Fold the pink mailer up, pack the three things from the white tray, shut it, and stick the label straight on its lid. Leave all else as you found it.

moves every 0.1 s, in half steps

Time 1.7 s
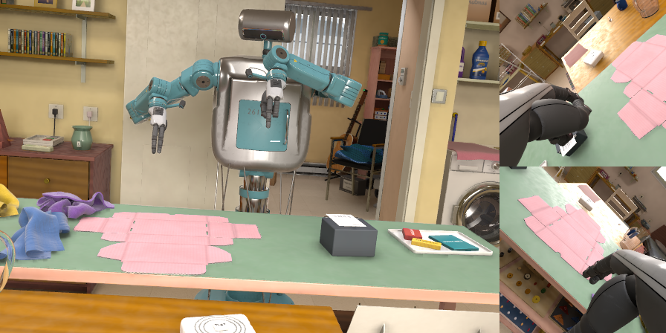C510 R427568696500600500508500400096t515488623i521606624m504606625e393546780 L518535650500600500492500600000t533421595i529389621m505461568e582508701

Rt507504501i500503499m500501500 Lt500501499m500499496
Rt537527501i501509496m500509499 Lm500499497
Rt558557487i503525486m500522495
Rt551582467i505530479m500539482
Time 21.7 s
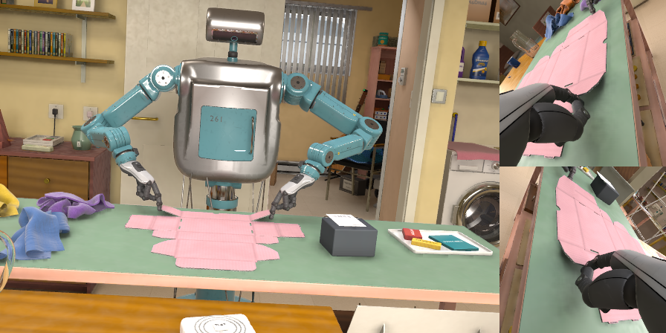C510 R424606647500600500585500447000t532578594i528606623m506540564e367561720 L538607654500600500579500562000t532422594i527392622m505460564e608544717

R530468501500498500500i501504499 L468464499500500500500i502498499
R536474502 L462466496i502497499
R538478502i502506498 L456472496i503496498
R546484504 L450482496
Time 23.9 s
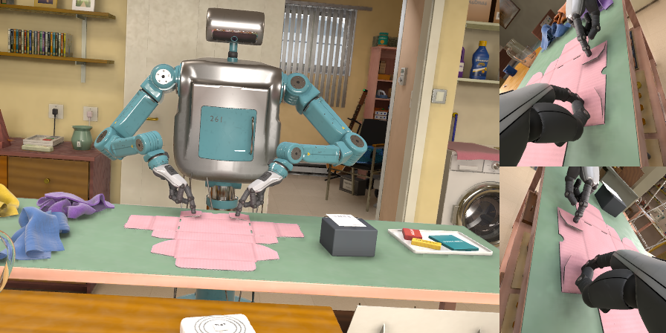C510 R449607649501600500585499447000t532578594i529611621m506540564e381571713 L513607652499600500579501562000t532422594i529390621m505460564e593558706

R472460497i501499500 L528460501
R458458498 L542460502
R446470498 L554470502
R438484497 L560484503i499500500
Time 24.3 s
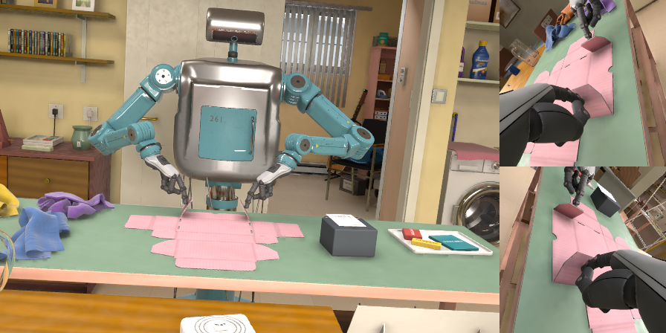C510 R441600648500600500585500447000t532578594i529609621m506540564e375566713 L521600653500600500579500562000t532422594i529390622m505460564e600551708

R449496484i499500500 L552496490
R472504463 L534504467
R489510437 L521510439
R494514418 L516514419
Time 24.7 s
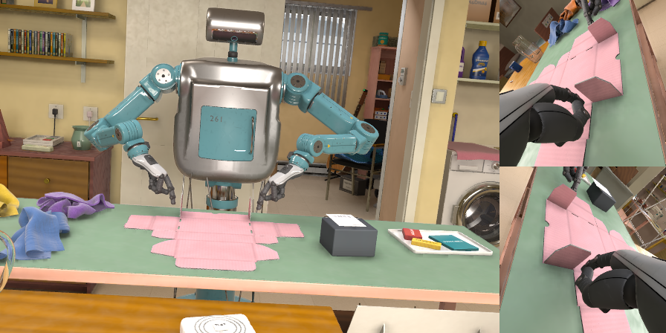C510 R433600641500600500585500447000t532578594i529610621m506540564e373564710 L529600647500600500579500562000t532422594i529390622m505460564e602548708

R492514406 L518514409
R492516404 L518516405
R494522418 L516522417
R495530444 L511530444
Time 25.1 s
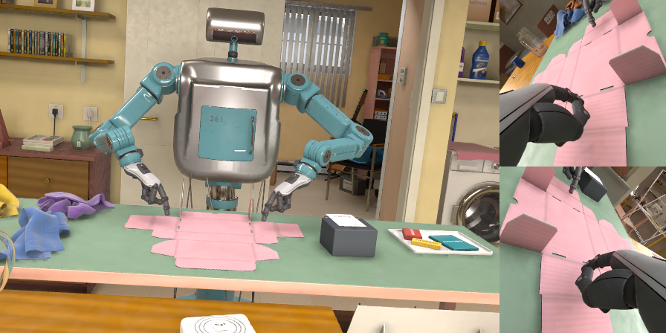C510 R432604622500600501585500448000t532578594i529610621m506540564e382563697 L533604628500600501579500561000t532422594i529390622m505460564e595550699

R497534470 L507534472
R498534490 L502536490
R500528498 L500528498
hold
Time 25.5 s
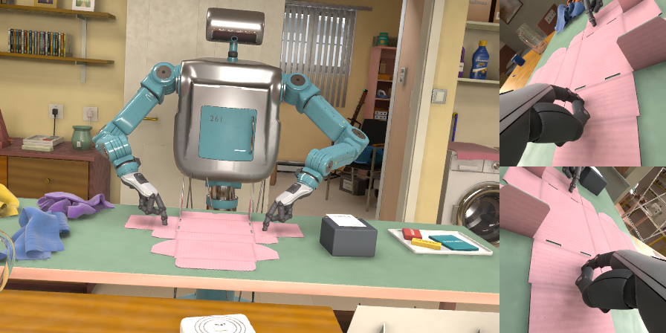C510 R431609618501600500585499447000t532578594i529610621m506540564e385564695 L534609624499600500579501562000t532422594i529390621m505460564e591552697

hold
hold
hold
R501512512 L501512512
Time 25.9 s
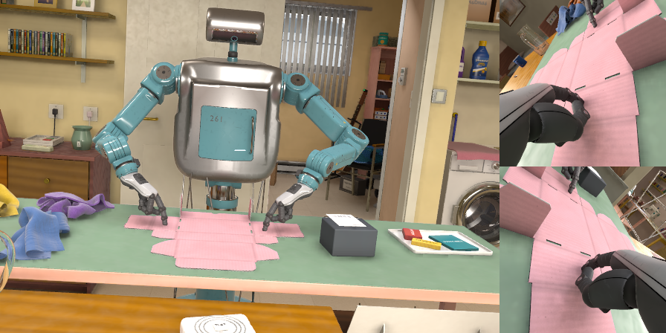C510 R431609618502600499585498447000t532578594i529610621m506540564e385565695 L534609624498600499579502562000t532422594i529390621m505460564e592552697

R503512524 L503512524
R508510542 L506512544502498496500
R509508558504496504500 L507510560i502504501
R511508569i503496502 L511508573504500496500i503505502
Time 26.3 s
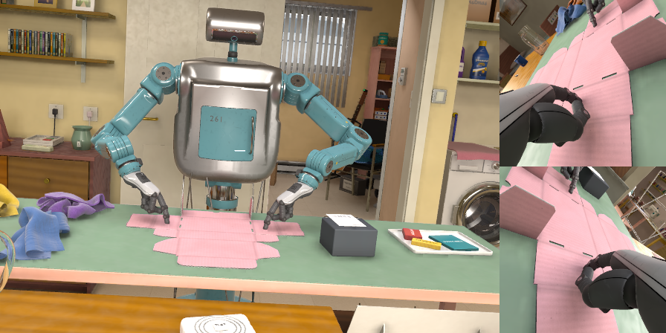C510 R432610625502600499585498447000t532578594i526612620m506540564e382566701 L535610631498600498578503563000t532422594i527386620m505460564e596552703

R513510573 L511508577i503506502
R513510571i504495502 L511508577504500496500
R511510565e486508543 L509510572i503507502e530482539
R508510550504496504500i504495502 L507510556504500496500i503507503
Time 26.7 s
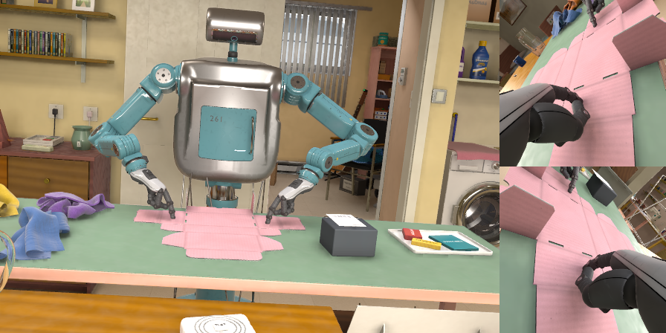C510 R435610638502600498585497448000t532578594i528612621m506540564e377567710 L537610645498600498577503563000t532422594i528388620m505460564e604549713

R506510536i504495502 L506510540
R503510522 L503510526504500496500
R501510512504496504500i504494501 Li502508503
hold
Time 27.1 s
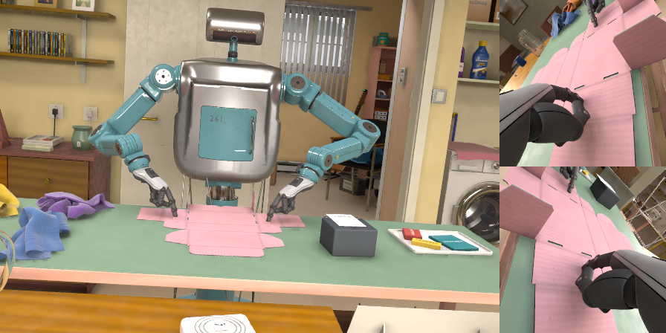C510 R435610642502600498586497448000t532578594i529611621m506540564e376567713 L537610650498600498577503564000t532422594i529388621m505460564e606547716

Ri503495501
Ri502494502
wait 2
R500496504 L500498506i501508502
R498482498i502493503 L500484500
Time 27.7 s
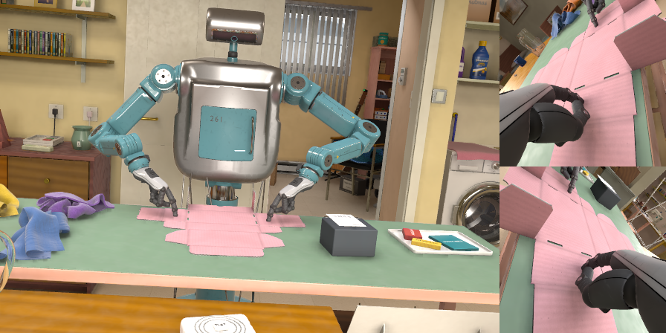C510 R435609642502600499586498449000t532578594i530610621m506540564e376567713 L537609650498600498577503564000t532422594i530390621m505460564e606547716

R493472482 L509474486i500507502
R486470465i499500500 L517470469i499502501
R476482451i498504499 L530480455i499496499
R471494443i498505498 L536494448i499494498
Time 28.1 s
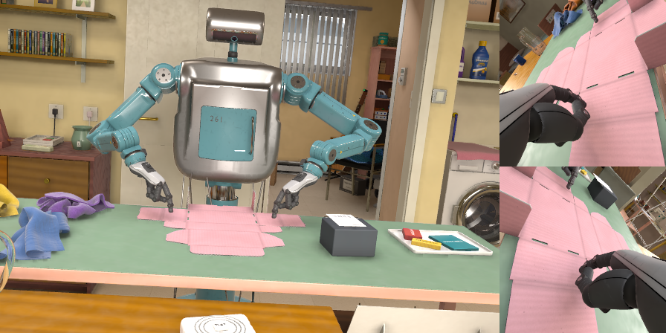C510 R432604635500600500586500450000t532578594i530606623m506540564e376565707 L541605645500600500577500564000t532422594i529395623m505460564e606545713

R471502441 L540502446
R473506443 L538506450
R478514453 L528514459
R485522467 L517520471
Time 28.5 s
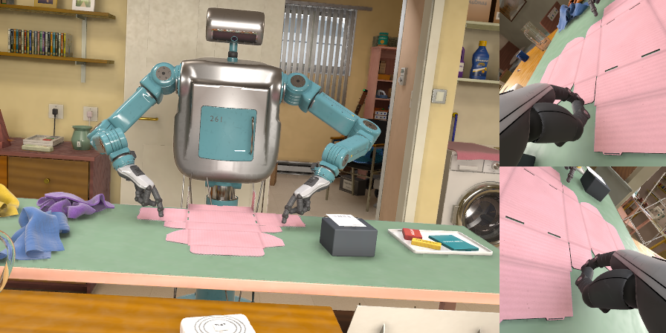C510 R427606624500600500586500450000t532578594i529610621m506540564e379563699 L548606634499600500577500564000t532422594i529391621m505460564e604545709

R491524480 L511524480
R497522486 L507524488
R508514492 L494516494
R518506499 L482506495
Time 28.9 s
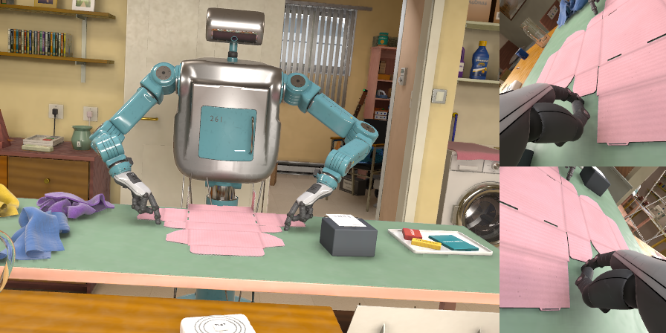C510 R426610621501600500586500450000t532578594i529610621m506540564e382564697 L549610631499600500577501564000t532422594i529390621m505460564e602547707

R520502501 L480502497
R516502501i499500500 L484502499
R510502500 L490502500i500499500
R506502502 L492502502i501498500
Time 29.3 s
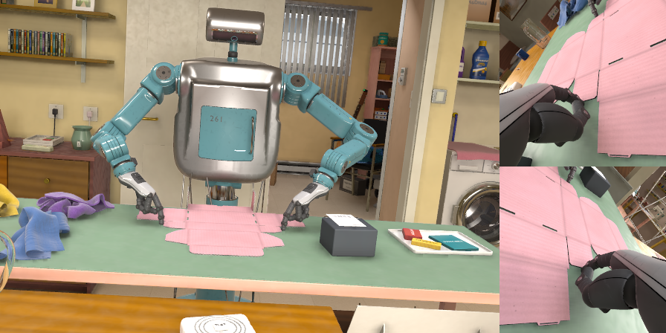C510 R429610621501600500586499449000t532578594i528607622m506540564e383564697 L547610631499600499577501564000t532422594i527393622m505460564e601548706

R504496502 L494496502502500498500
R504488500i502503499 L494488502i502495498
R506478500i502504499 L494480500i503496498
R508472500i503505499 L492472500
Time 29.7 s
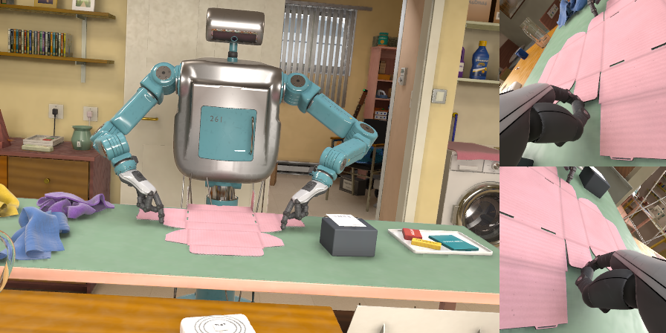C510 R429607621500600500586500449000t532578594i527606623m506540564e382564697 L546608631500600500577499564000t532422594i527394623m505460564e601548706

R512468501i503506498 L488468497i503493498
R516466501 L484466497
R520468503i503506498 L478468499i503492497
R518476503i504508497 L480474499i503494497
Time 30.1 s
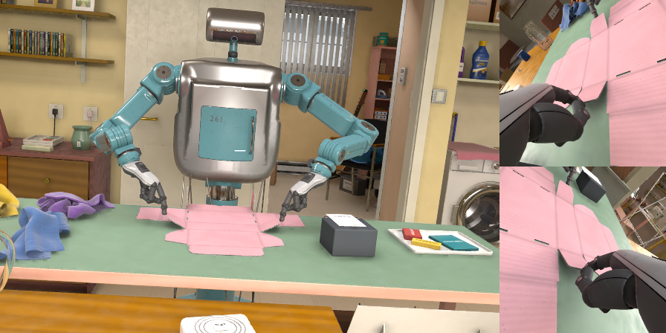C510 R432601621500600500586500449000t532578594i527605623m506540564e382563695 L544601631501600500576499564000t532422594i527395624m505460564e601546705

R498496502i504509497 L500494500i504493497
R476514499 L522514503i504490496
R468528499i503508496 L532526503i504490496
R472528497i502507496 L530526503
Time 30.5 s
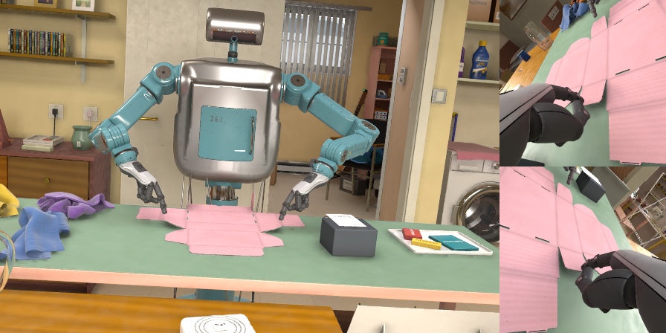C510 R429602621500600500586500449000t532578594i531613620m506540564e381562696 L547603631500600500577500564000t532422594i531386620m505460564e602546706

R482518499i499499500 L518518501i499502501
Ri498496502 Li497505502
R498502500i498495503 Li497505502
hold
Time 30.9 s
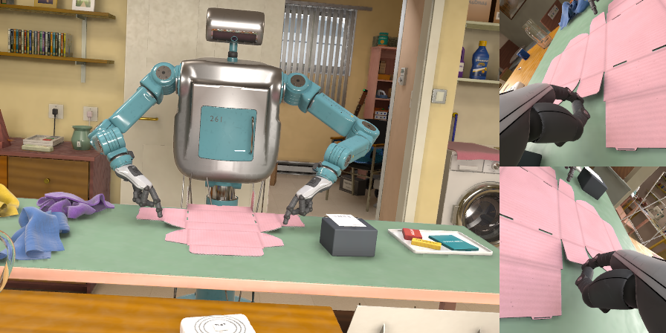C510 R426604621500600500586500450000t532578594i530611621m506540564e381562697 L549605631500600500577500564000t532422594i529389621m505460564e602546707

hold
R502518502500498500500i499499500 L494518508500498500500
R504534504 L489534514i500501500
R512530507 L484530509
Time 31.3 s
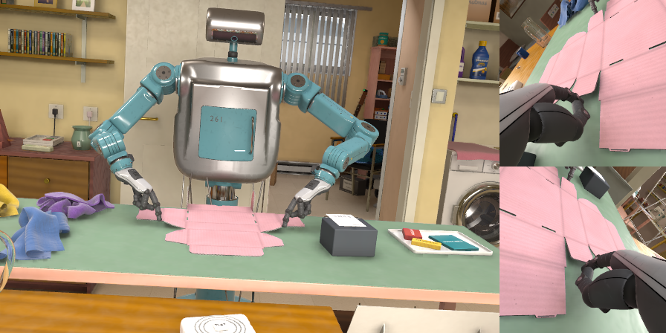C510 R427608621500600500587500450000t532578594i529610622m506540564e381563697 L548608633500600500576500565000t532422594i529390621m505460564e602547707

R516508503 L482510501
R520484501 L480486499
R520470501 L480470499i500501501
R526464503i501502499 L474462499i501498500e501488488
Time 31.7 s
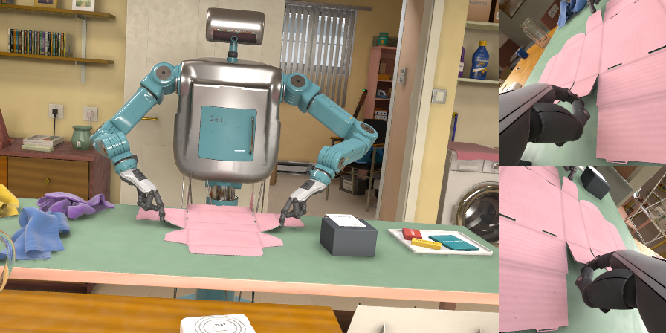C510 R430606621500600500587500450000t532578594i527606623m506540564e382564697 L544607633500600500576500565000t532422594i527394622m505460564e601548706

R532464503i502504498 L468464499i502496499e499490484
R538470504i503505498 L462470498
R540474504i503504498 L458476496i503496498
R548484506 L452484496i502496498
